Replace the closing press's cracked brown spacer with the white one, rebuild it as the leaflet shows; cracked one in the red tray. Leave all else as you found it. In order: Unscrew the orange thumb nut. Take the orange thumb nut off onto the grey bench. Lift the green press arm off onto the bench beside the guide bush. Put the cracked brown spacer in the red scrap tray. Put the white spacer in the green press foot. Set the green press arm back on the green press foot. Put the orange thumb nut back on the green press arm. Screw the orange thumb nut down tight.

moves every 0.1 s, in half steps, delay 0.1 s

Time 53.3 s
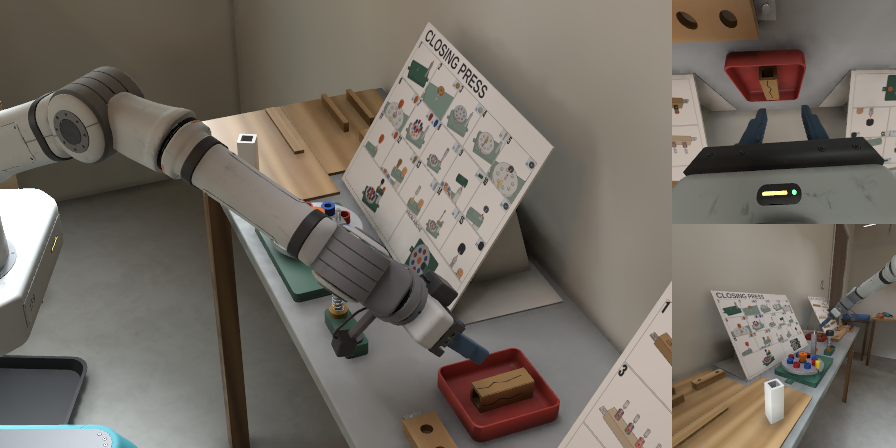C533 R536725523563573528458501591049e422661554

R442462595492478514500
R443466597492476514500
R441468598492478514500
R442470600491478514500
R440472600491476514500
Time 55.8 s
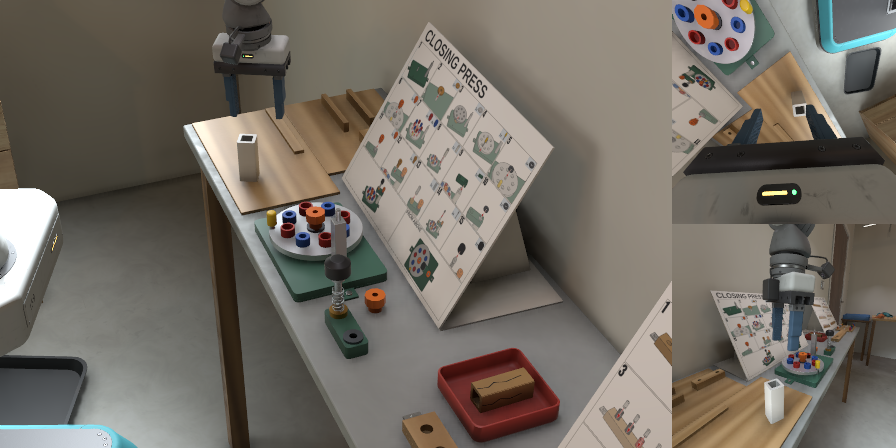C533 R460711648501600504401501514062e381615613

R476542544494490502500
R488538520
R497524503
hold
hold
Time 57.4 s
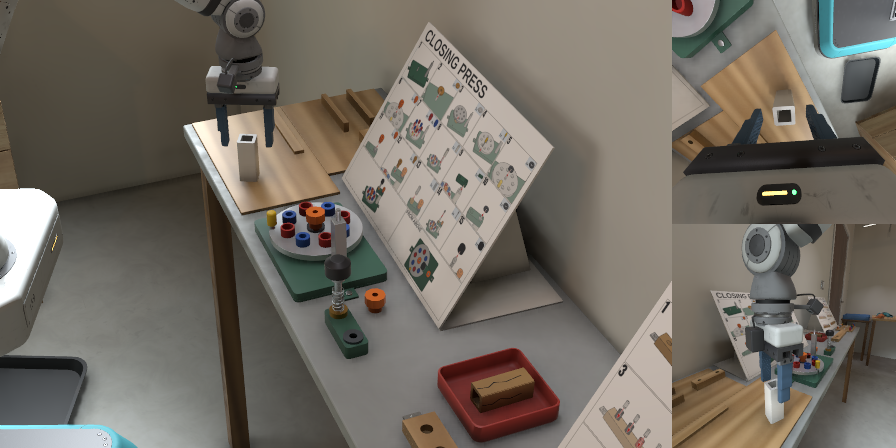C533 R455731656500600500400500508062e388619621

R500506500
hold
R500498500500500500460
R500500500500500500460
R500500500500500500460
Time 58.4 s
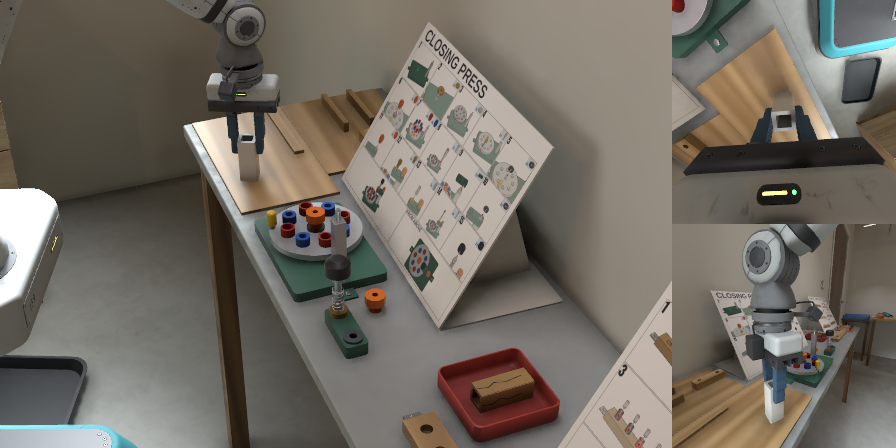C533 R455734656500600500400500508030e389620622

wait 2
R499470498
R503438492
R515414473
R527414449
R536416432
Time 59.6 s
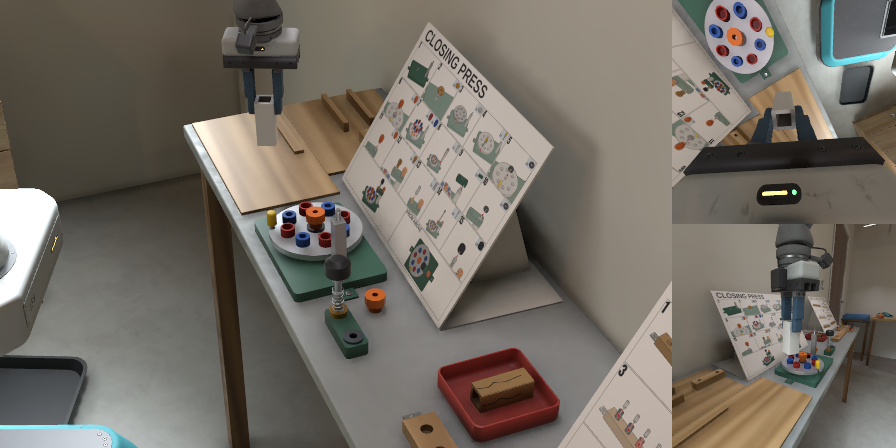C533 R466704635500600501400500507029e382616610

R553472403497480499500
R554482400500476500500
R555492397500474500500
R555498397500472500500
R555500397497470499500
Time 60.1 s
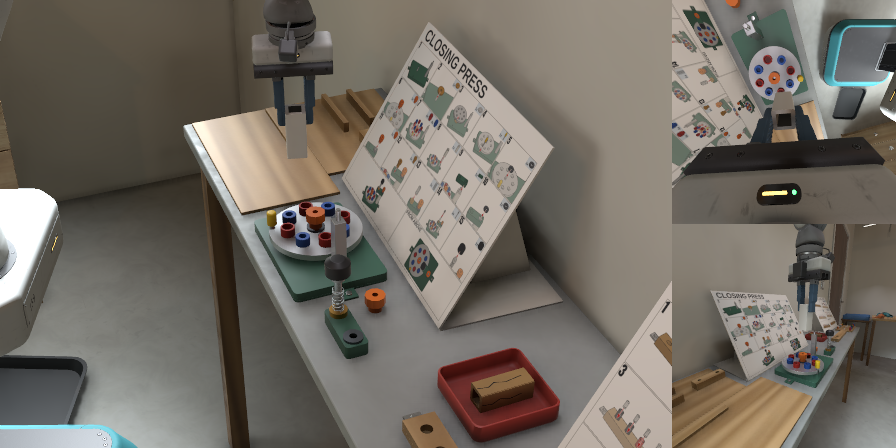C533 R479696611500600501401500489029e389618604

R554502400497472499500
R546504414498476501500
R535510431500480500500
R522522457499488498500
R511536479499494498500
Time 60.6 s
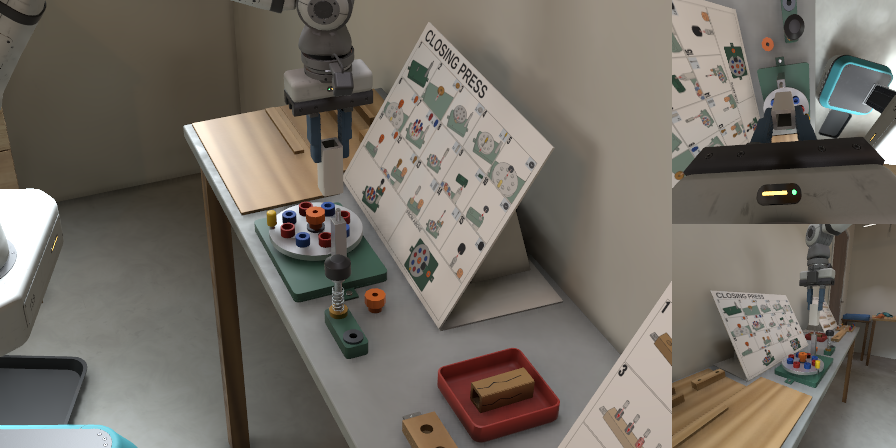C533 R492697588500600500406500466029e401624596

R504540494
R501536497
R499522498
hold
hold
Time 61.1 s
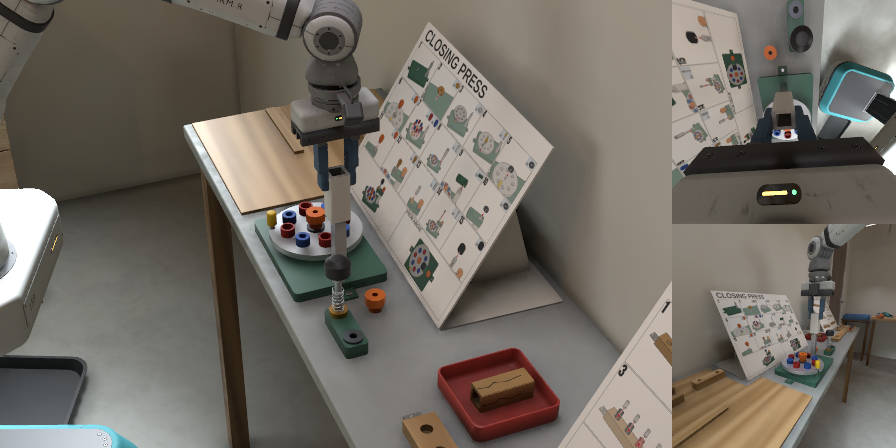C533 R493706585500600500407500464029e403626594

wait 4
R501504502
R501510502
R501516502
R500514500
hold
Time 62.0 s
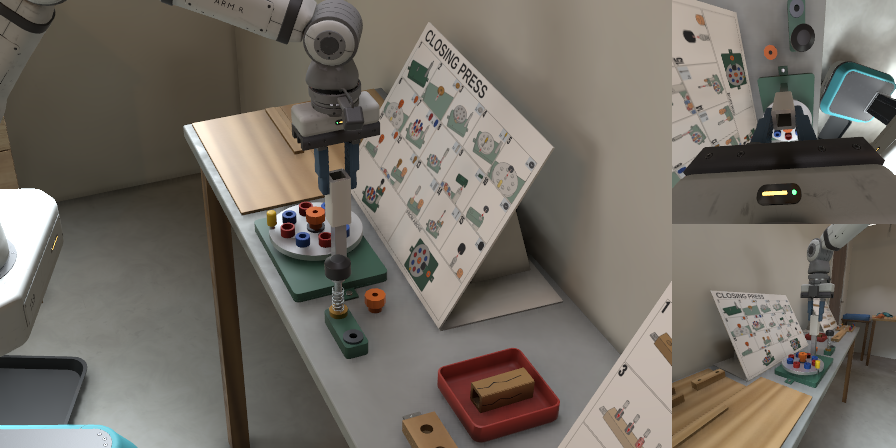C533 R494708585500600500407500464029e404626594

hold
hold
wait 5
R498528501
R498558501
R500580500
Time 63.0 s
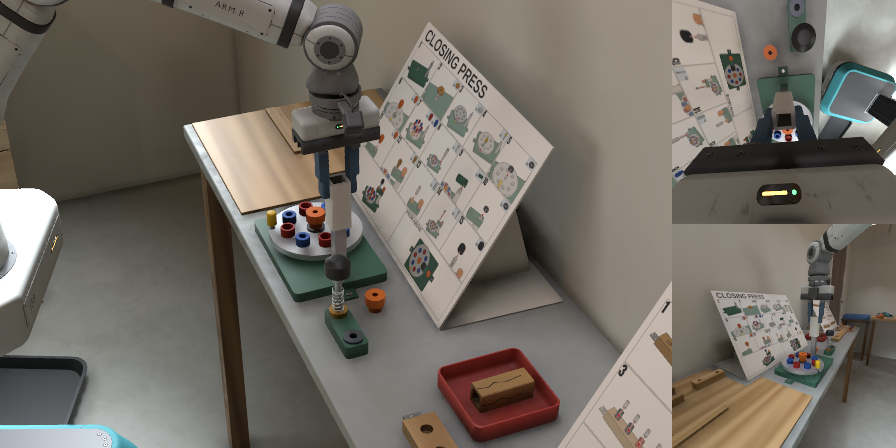C533 R493710585501600500407500464029e404627594

R500578500
R498562501
R498544501
R498530501
R500524500500500500525
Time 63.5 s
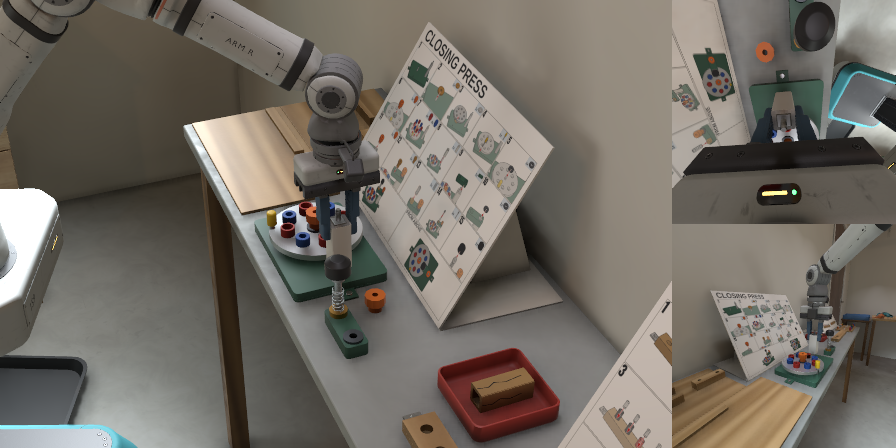C533 R493726585500600500407500464029e409630594

R501514502
hold
hold
hold
hold
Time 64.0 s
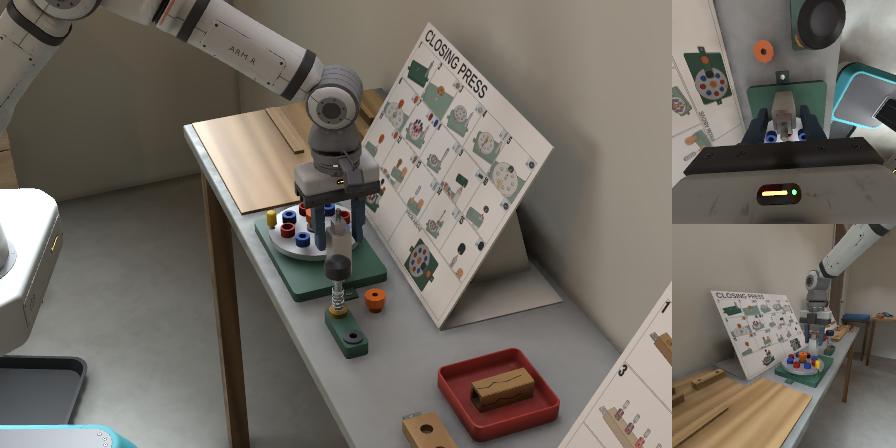C533 R494731585500600500407500464050e410631594

hold
hold
R499470498
R499438498
R500408494503500501500
R500404483505500502503
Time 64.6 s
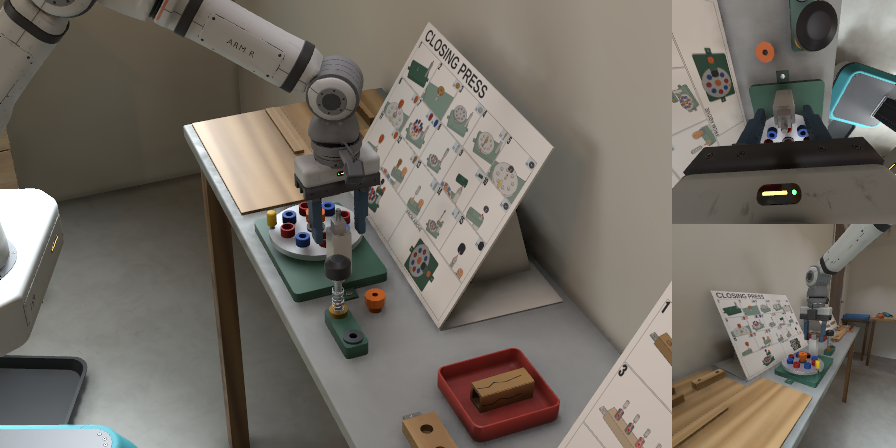C533 R493725585500600500407500464054e408630594

R507432450510500505500
R511466418518500508500
R516494397523500510500
R517502393525500510500
R515502395525500510500
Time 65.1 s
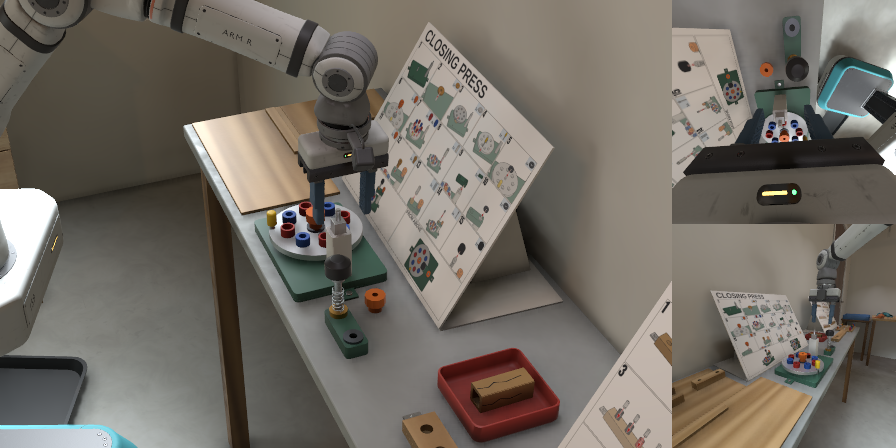C533 R496711571495599511407500464057e410632585

R514508398523500508500
R513534411520500507500
R509560430517500506500
R504582460510500505500
R501586487
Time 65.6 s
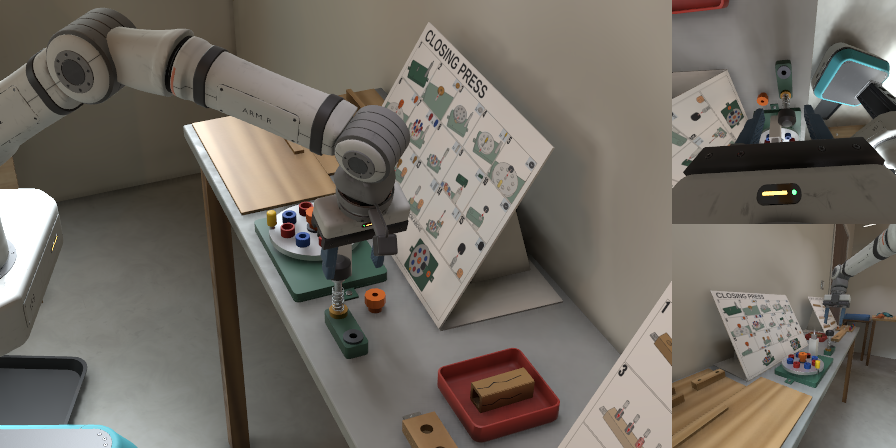C533 R499716547489595530407500464057e421650567

R497568503500500500500
R500548504
R500526500
hold
hold
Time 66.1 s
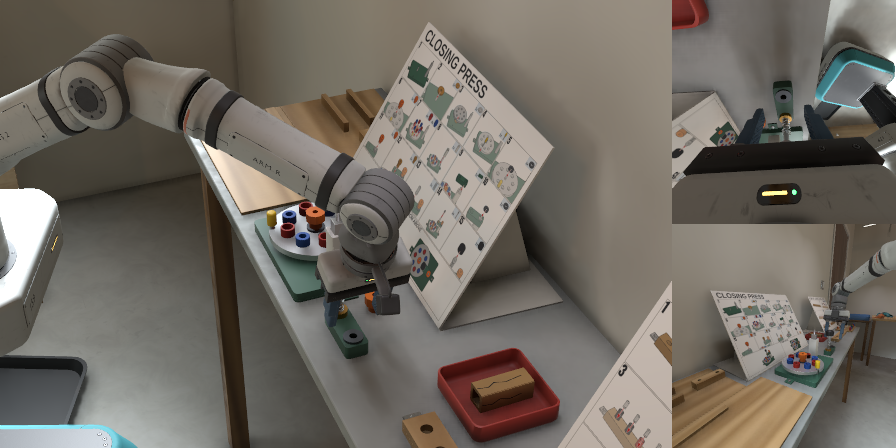C533 R499732546488594532407500464057e424655565

R497522508
R495544515
R493554520
R493546516500502500500
R494540513
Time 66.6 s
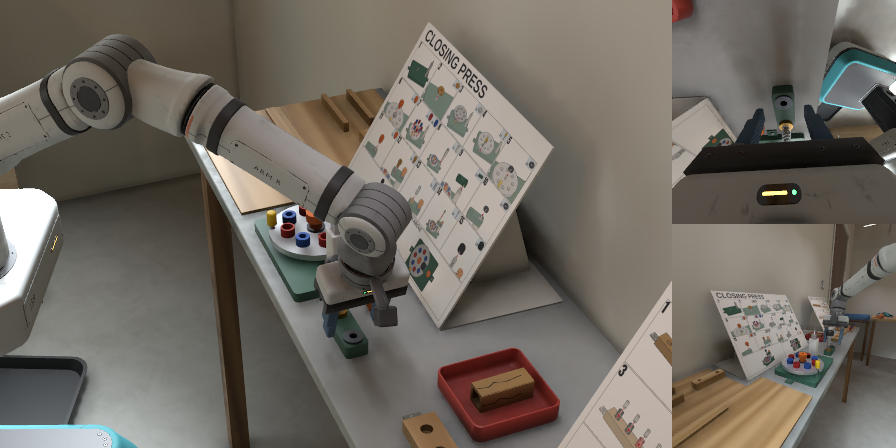C533 R498739548488594532407500464057e425655565

R495534510
R498520507
hold
hold
R498498501500500500460
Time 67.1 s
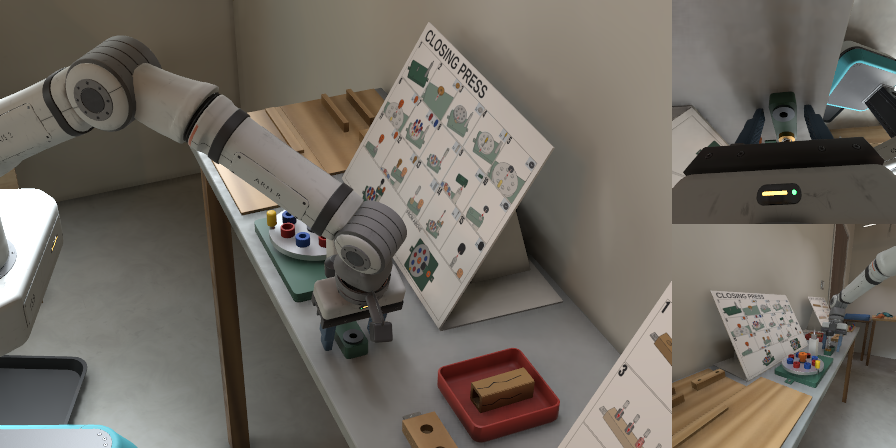C533 R497746550488594532406500465057e426656566

R498500501500500500460
R500500500500500500460
R500500500500500500460
R500498500500500500460
R500498500500500500466
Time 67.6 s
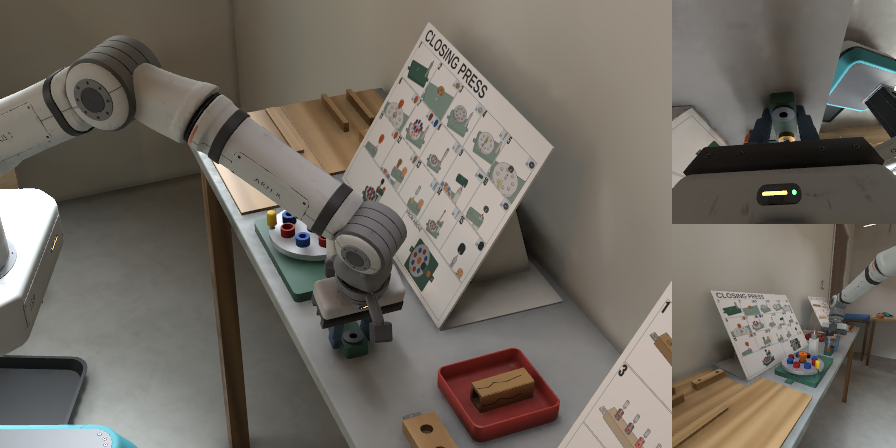C533 R497746550488594532406500465034e426656566

hold
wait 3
R498482501
R500464500
R500444500
R500434500
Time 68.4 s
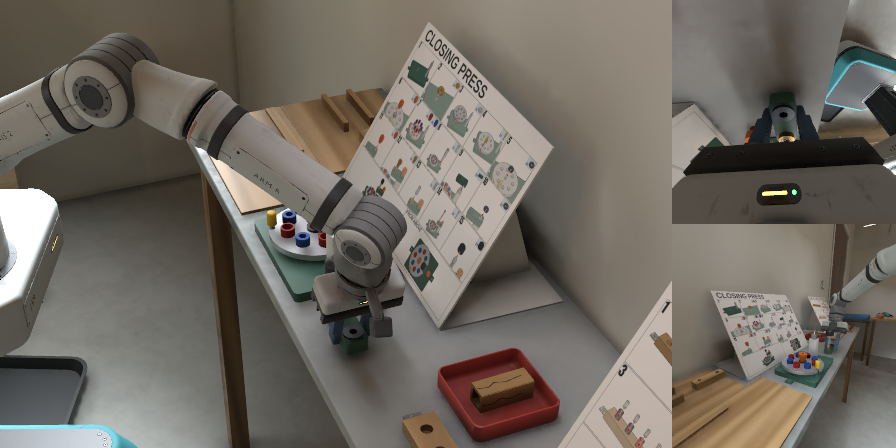C533 R497743550488594532406500465033e425655566

R500412500
R500392500
R497382503
R497384514
R493404543
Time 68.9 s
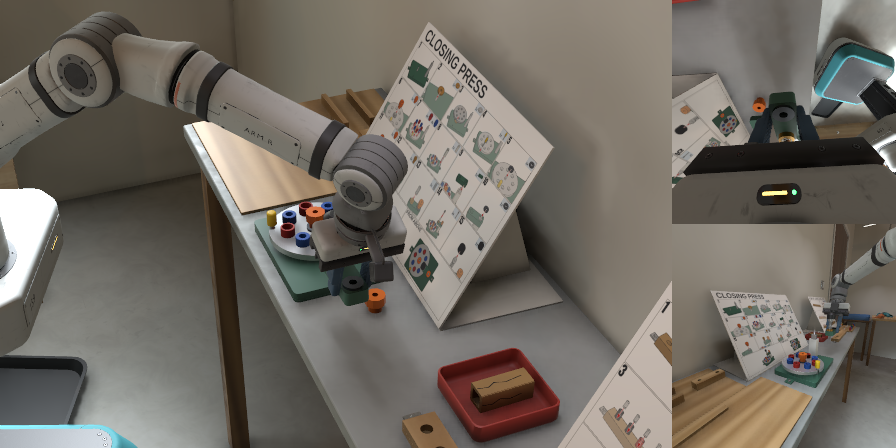C533 R497720550488594532406500465033e421648568

R488430575
R486462602
R485482611
R485496611
R485498605502498499500
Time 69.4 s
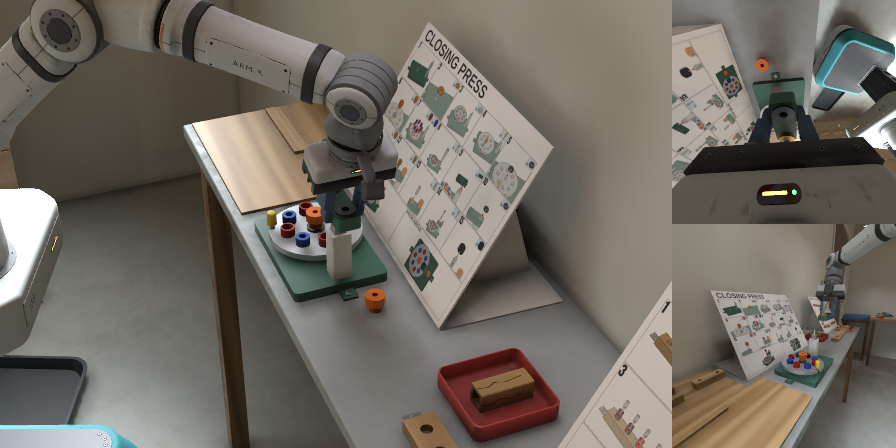C533 R495705569488594532406500465033e414637579

R487508582
R490518557
R494532530
R499538513
R499540503
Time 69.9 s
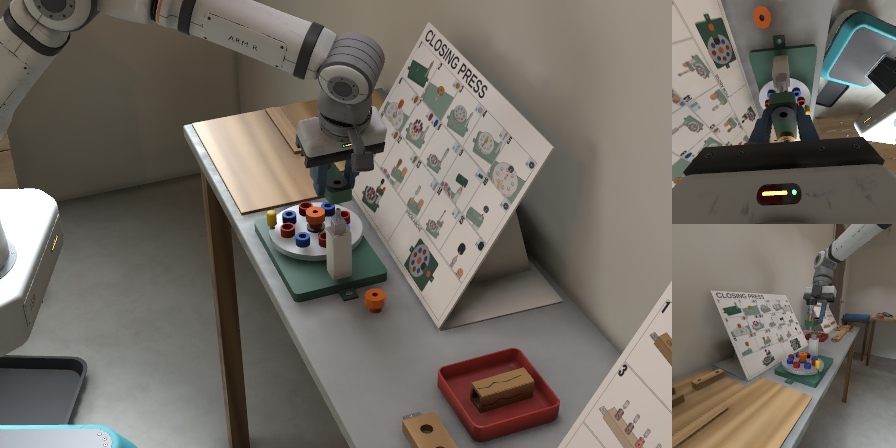C533 R492709588488594532407500464033e411632587

R499536498
R499520498
hold
hold
hold
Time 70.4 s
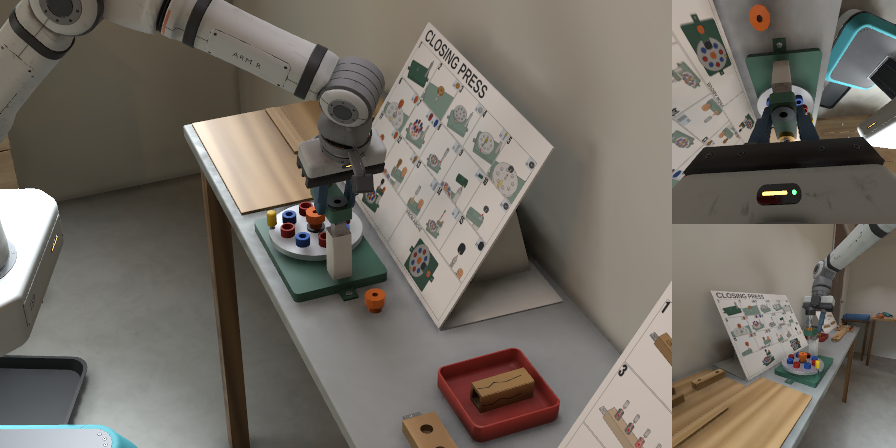C533 R492717588488594532407500464033e412634587

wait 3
R501506502
R501512502
R501518502
R500514500
R498508501500498500500
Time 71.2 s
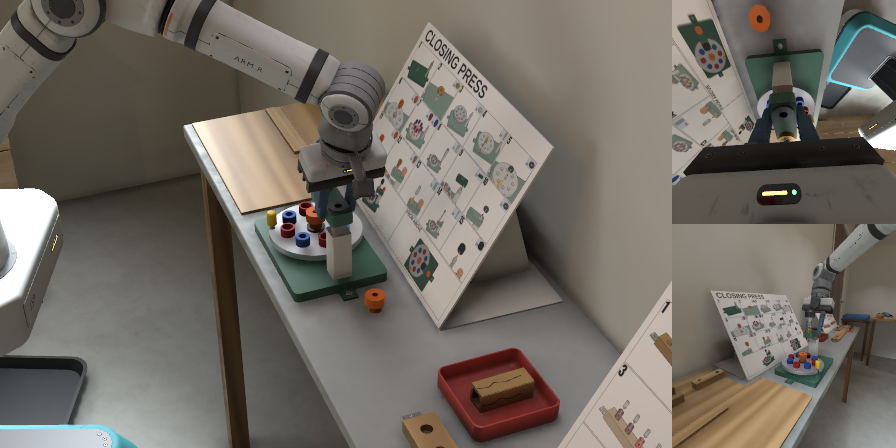C533 R492719589488594532407500464033e413634587

hold
hold
hold
R500504500
R500510500
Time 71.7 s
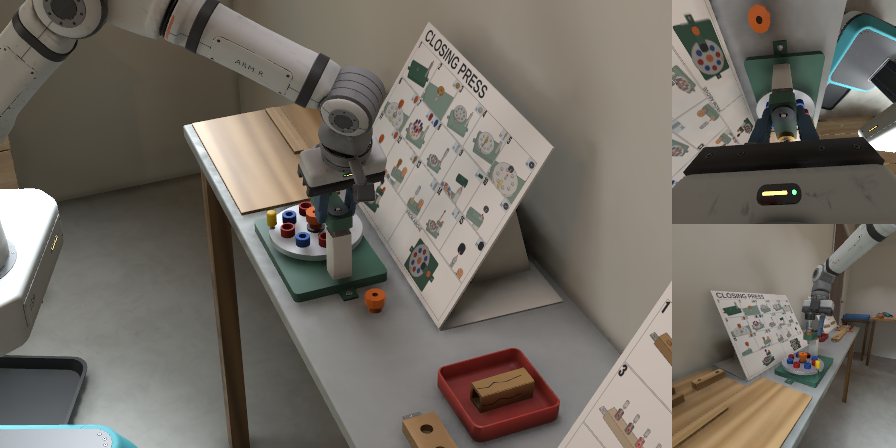C533 R492721589488594532407500463033e413635587

R500514500
R500514500500500500521
hold
hold
hold
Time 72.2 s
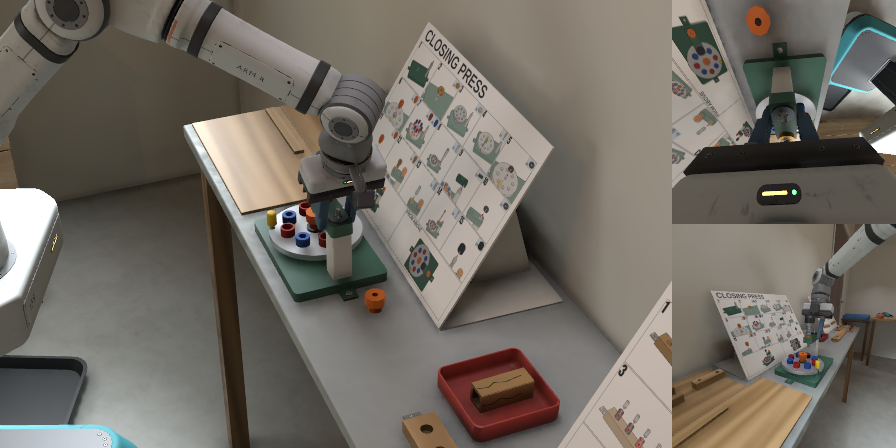C533 R492723589488594531407500463033e414635587

hold
hold
hold
hold
R503470490
R508442476497500499500
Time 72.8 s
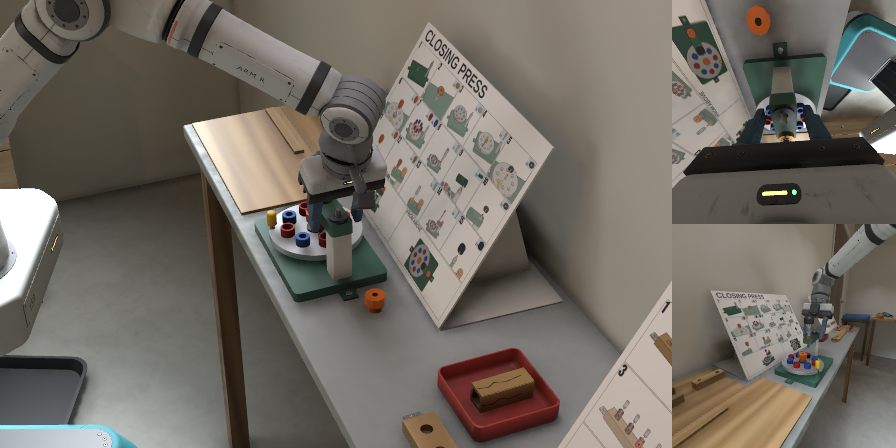C533 R492723589488594532407500463054e414635587

R526432451485500495500
R546448431472502489500
R562490421459502484500
R562532421455500483500
R544570447467500487500
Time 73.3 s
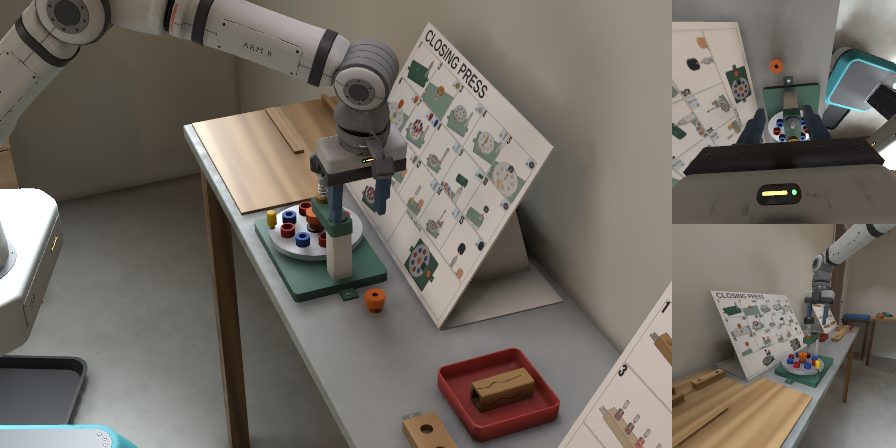C533 R502713574496599511407500464054e415636586

R523586476484500493500
R504576494
R500554500
R498526501
R498510501
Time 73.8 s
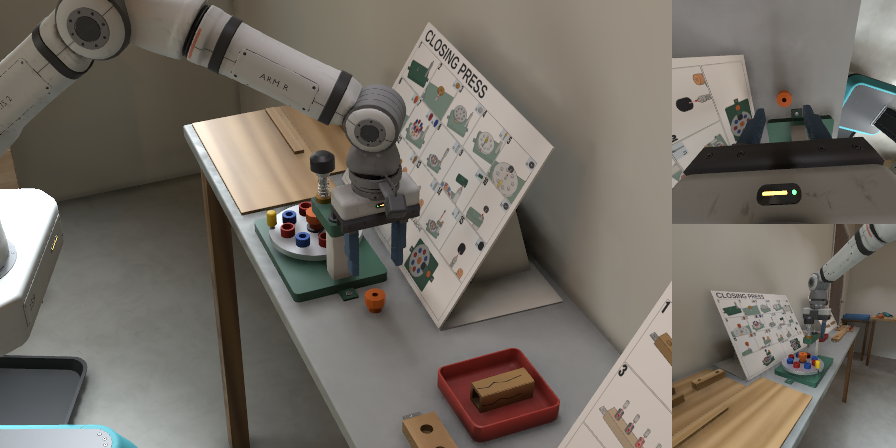C533 R506730568500600501407500464054e420641586

hold
hold
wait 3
R500522500
R500544500
R500556500
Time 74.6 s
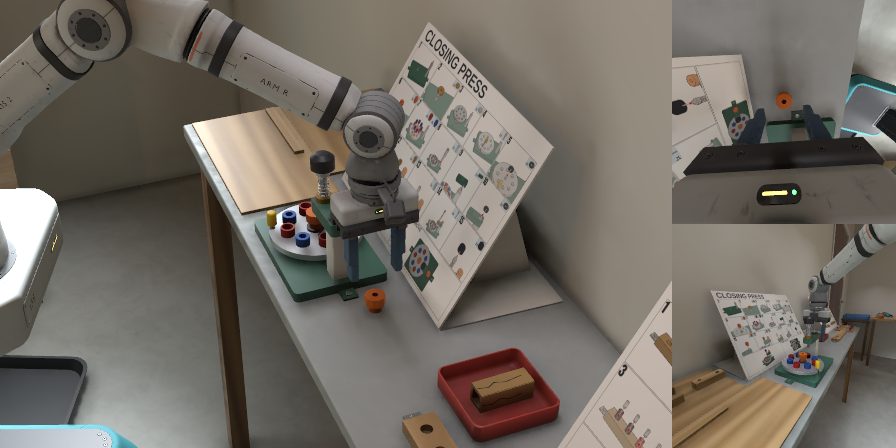C533 R506733569500600501407500464054e421642585

R500548500
R500540500
R500532500
R500520500
hold
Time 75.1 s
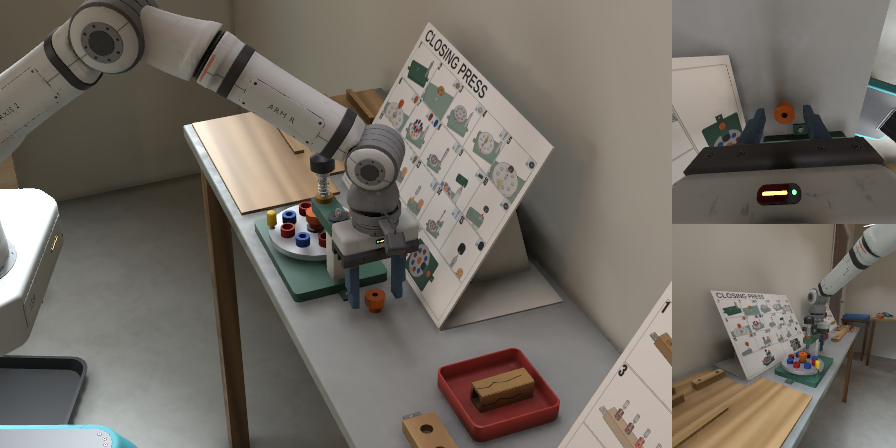C533 R507744569500600501407500464054e424646585

hold
R500500500500500500460
R500500500500500500460
R500498500500500500460
R500498500500500500460
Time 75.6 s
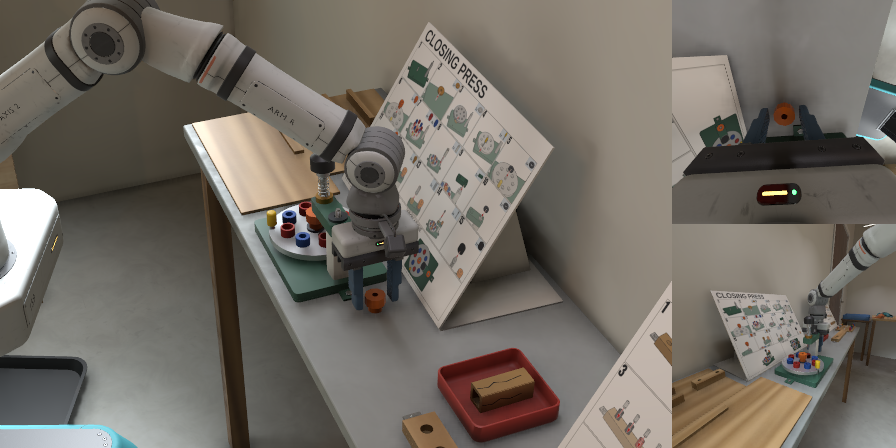C533 R506745569500600501407500464038e424646585

R500498500500500500466
hold
hold
hold
R499472498
R500442500
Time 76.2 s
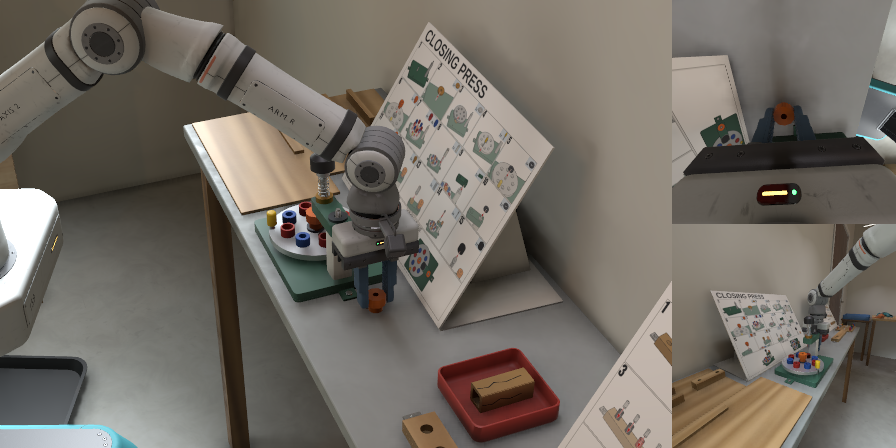C533 R506744569500600501407500464027e424646585

R500410500
R498400501
R498392501
R497394503500496500500
R489406515500478500500
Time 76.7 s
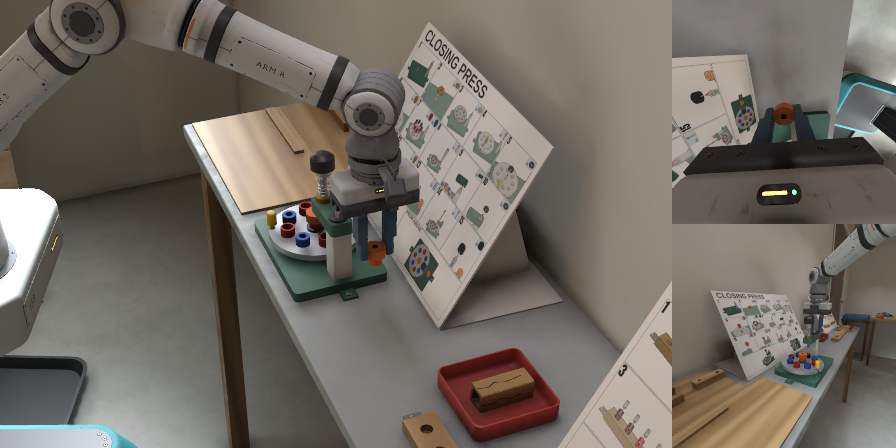C533 R506724569500600500407500464027e419640586

R477424528498460501500
R466450541498446501500
R462474547500440500500
R462492547501438502500
R465498543501440502500
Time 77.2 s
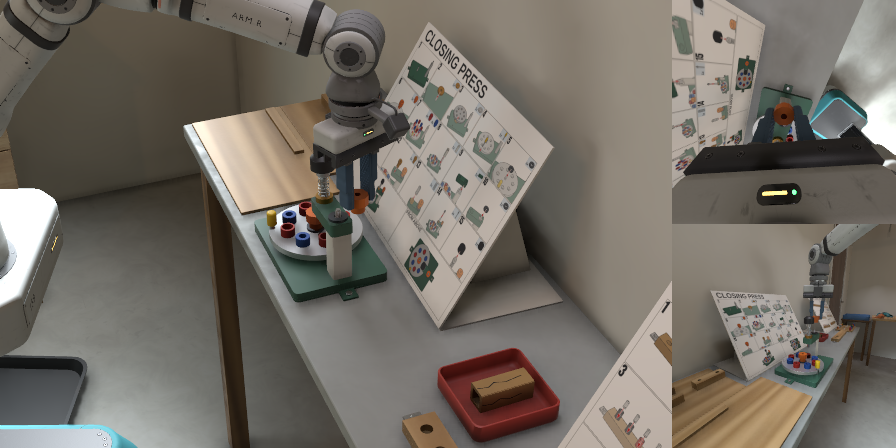C533 R500707576501600500425500434027e410631590

R469502537500448500500
R475510529500458500500
R486518518500474500500
R495524508501488502500
R498518501
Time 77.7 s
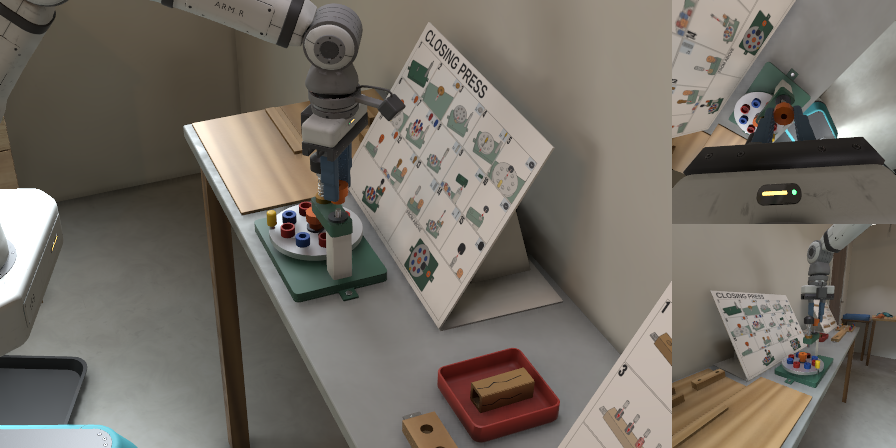C533 R493709585500600500458500409027e404627594

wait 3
R500500500
hold
hold
R501508502
R501516502
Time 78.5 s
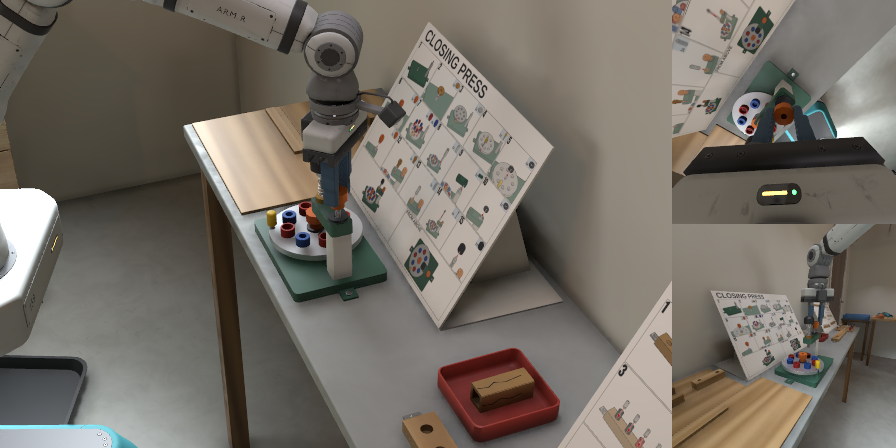C533 R493711585500600500459500409027e405627594

R499520503
R498518501
R500512500
hold
hold
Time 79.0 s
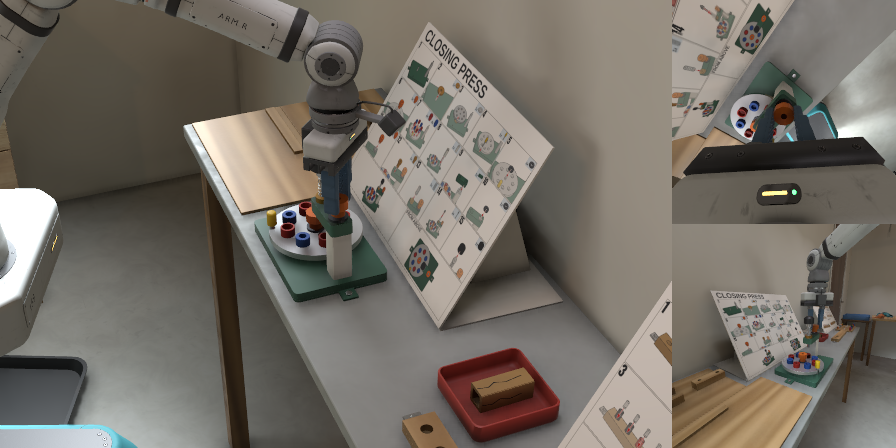C533 R493714585500600500459500409027e406628594

R499506503500544500500
R499506503500590500500
R499506503500614500500
R499506503500616500500
R498506501500616500500
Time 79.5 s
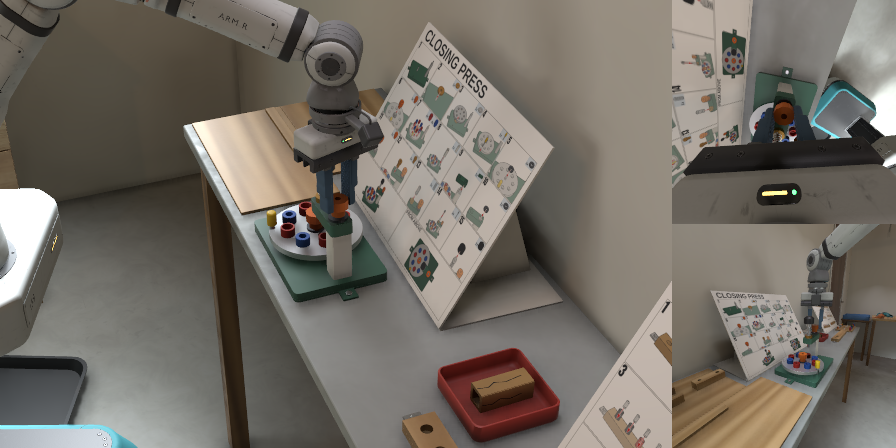C533 R493714585500600500421500439027e406628594

R498506501500616500500
R498506501499616498500
R498506501499616498500
R498506501499616498500
R498506501502616499500
